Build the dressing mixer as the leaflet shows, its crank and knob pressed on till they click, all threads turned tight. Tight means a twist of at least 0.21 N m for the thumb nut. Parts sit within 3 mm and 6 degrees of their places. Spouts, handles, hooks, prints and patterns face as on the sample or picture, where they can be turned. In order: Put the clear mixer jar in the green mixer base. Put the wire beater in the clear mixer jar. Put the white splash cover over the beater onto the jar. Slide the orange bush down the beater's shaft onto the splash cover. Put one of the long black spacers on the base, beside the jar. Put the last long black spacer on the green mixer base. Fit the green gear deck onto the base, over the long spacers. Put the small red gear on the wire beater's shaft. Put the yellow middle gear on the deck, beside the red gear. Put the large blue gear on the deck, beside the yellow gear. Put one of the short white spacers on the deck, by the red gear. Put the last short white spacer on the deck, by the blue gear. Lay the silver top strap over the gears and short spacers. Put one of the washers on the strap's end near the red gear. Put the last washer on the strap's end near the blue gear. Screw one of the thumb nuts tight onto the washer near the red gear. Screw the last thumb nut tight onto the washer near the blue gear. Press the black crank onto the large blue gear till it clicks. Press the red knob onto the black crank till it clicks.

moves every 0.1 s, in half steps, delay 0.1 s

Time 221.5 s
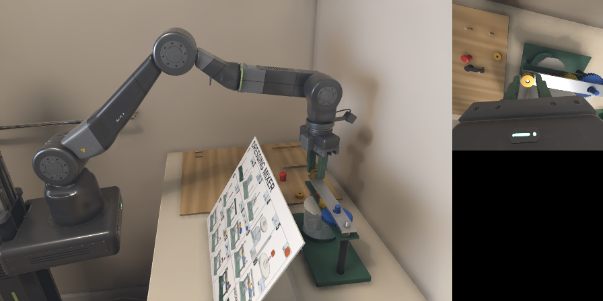C526 R552621446500600500546500411034e464535458

R496500499500392498500
R498498502500392500500
R498498502498392500500
R498498502498392500500
R498498502500392500500
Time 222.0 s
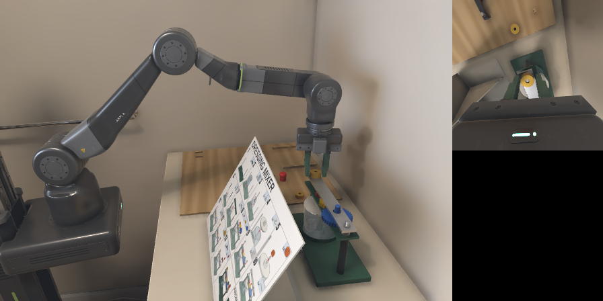C526 R552621446500600500600500504034e464535458

R498498500500390500500
R498498500500390500500
R498498502500392500500
R498498502500392498500
R498498500500398498489
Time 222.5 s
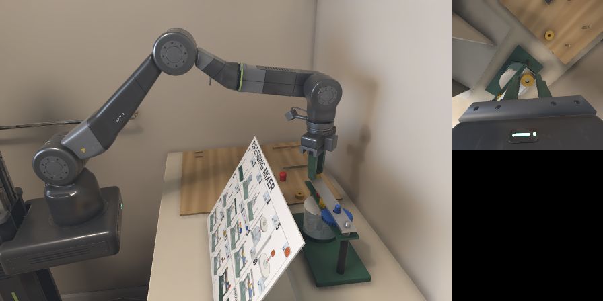C526 R552621447500600500556500583034e464535458

R498498500500434500500
R498498500500480500500
R498498502500538500500
R496498501500584500500
R498498502500604500500
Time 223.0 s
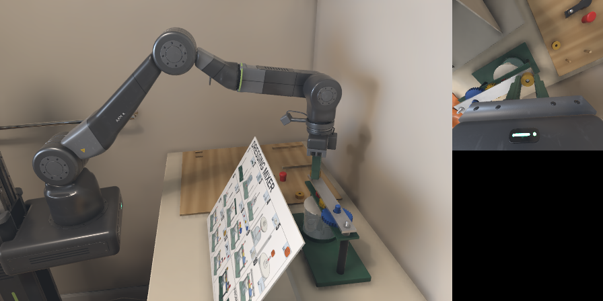C526 R552621446500600500540500592027e464535458

R498498502500608500495
R498498502500608500500
R498498502500608500500
R498498502500610500500
R498498502500610498500
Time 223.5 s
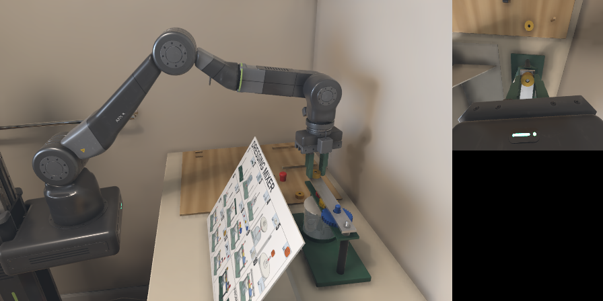C526 R552621446500600500599500513026e464535458

R498498502500608498500
R498498502500608500500
R500498502500608500500
R500498502500608498500
R500498502500608498500
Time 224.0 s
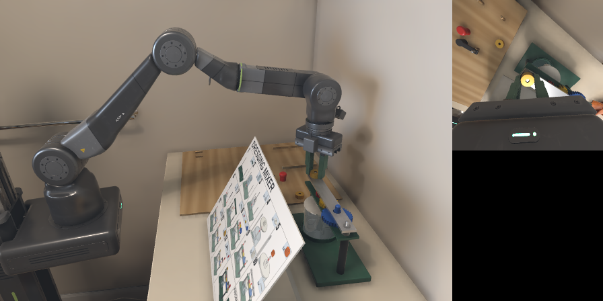C526 R552621446500600500562500421026e464535458

R500498502500610498500
R500498502500610498500
R500498502500608498500
R500498500500608498500
R500498500500608500500
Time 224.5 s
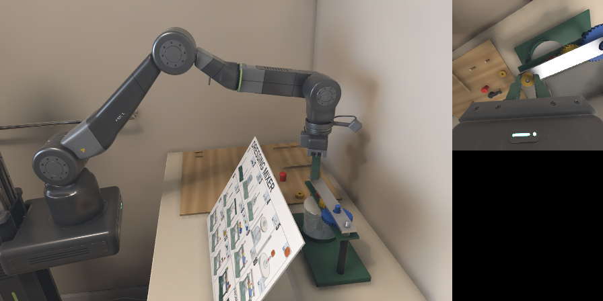C526 R552621446500600500463500407026e464535458

R500498500500608500500
R500498500500608498500
R500498500500608498500
R498498500500610498500
R498498500500610498500
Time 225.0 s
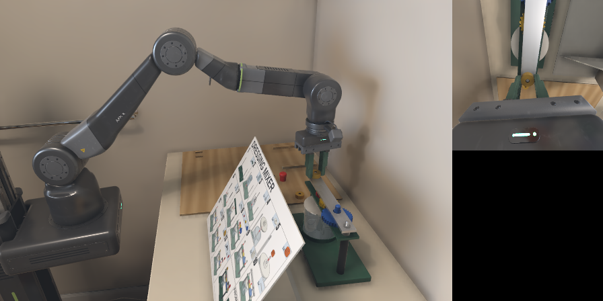C526 R552621447500600500400500494026e464535458

R498498500500608500500
R498498500500608500500
R498498500500608500500
R498498500500608500500
R498498500500602500510
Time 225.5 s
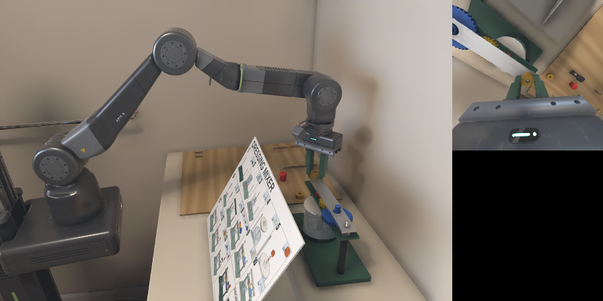C526 R552621446500600500436500577026e464535458

R498498500500568500508
R498498500500530500500
hold
hold
R496498501
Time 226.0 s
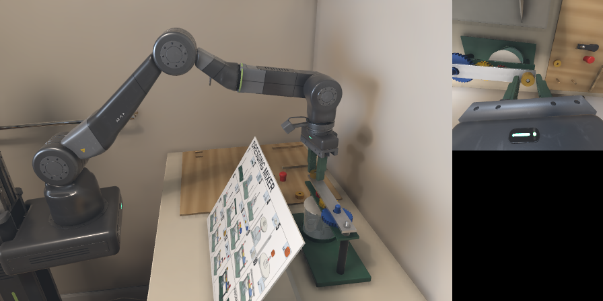C526 R552621446500600500473500596034e464535458

hold
R498498502
hold
hold
R498498500500454500500
R498498500500408500500
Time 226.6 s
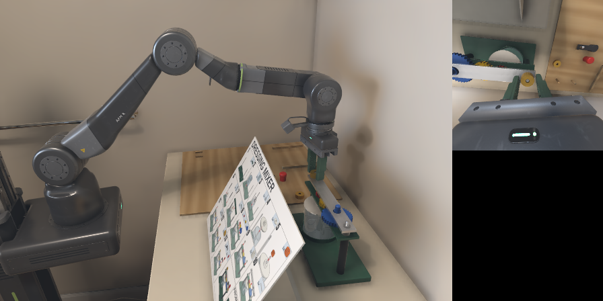C526 R552621446500600500460500591034e464535458

R498498502500394500500
R496498501500392500500
R496498501500392498500
R498498500500392498500
R498498500500392500500
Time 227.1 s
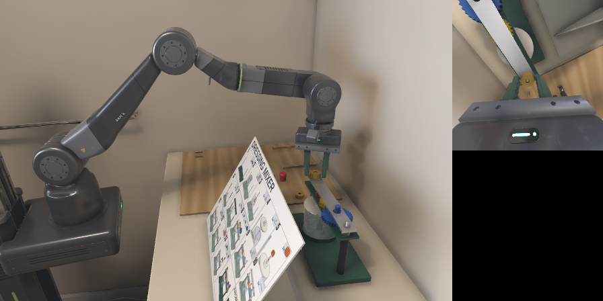C526 R552621447500600500403500523034e464535458

R498500500500392500500
R498498502500392500500
R498498502498392500500
R498498502498392500500
R498498500500392500500
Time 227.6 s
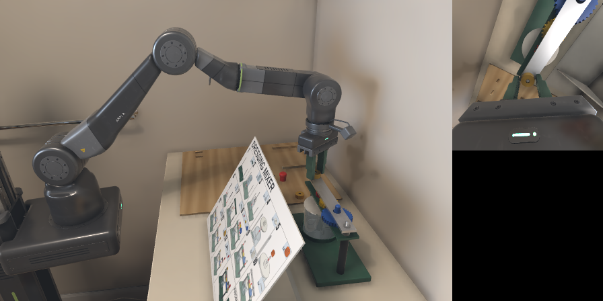C526 R552621447500600500430500428034e464535458

R498498500500392500500
R498498500500392500500
R498498502500390500500
R496498501500390500500
R496498501500392500500
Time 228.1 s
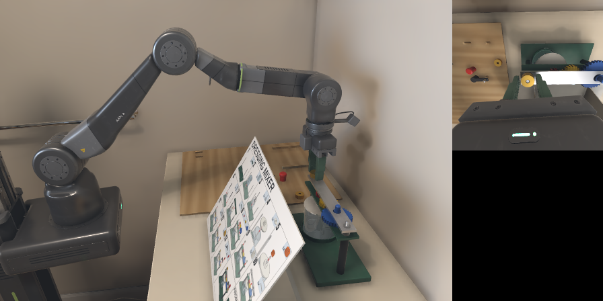C526 R552621446500600500537500407034e464535458

R498498500500392500500
R498498500500392500500
R498498500500392500500
R498498502500392500500
R498500502498392498500
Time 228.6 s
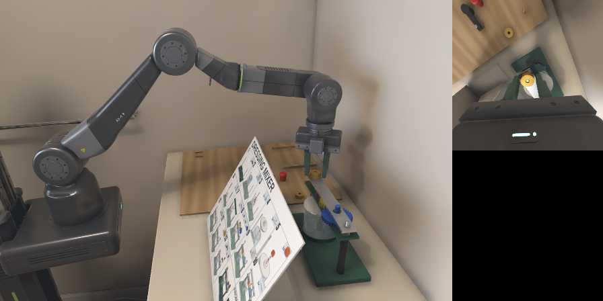C526 R552621446500600500596501474034e464535458

R498500502500392498500
R498498500500392500500
R498498500500392500500
R498498502500392500500
R498498502500392500500
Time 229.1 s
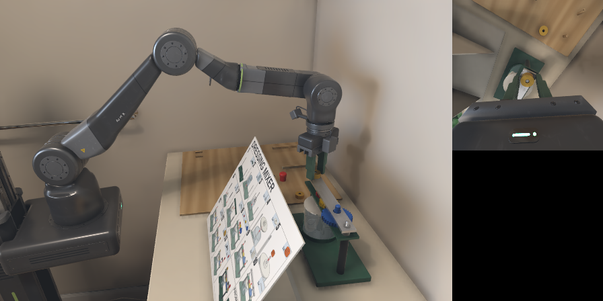C526 R552621446500600500565500576034e464535458

R498498500500398500481
R498498500500432498500
R496498499500470498500
hold
hold
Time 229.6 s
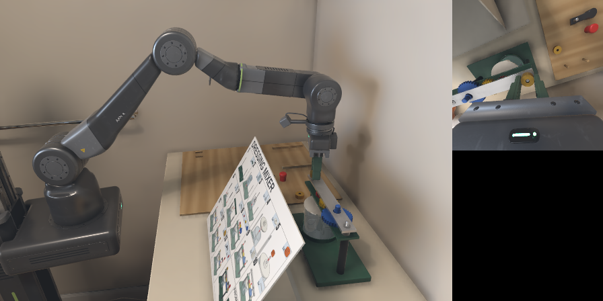C526 R552621446500600500517500599026e464535458

hold
hold
R496498501500546500500
R496498501500592500500
R498498502500608500500
R498498502500610500500
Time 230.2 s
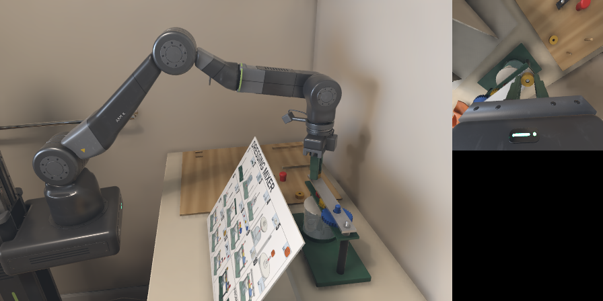C526 R552621446500600500565500576026e464535458

R498498502500610500500
R498498502500610500500
R498498502502608500500
R498498502502608500500
R498498502500608500500
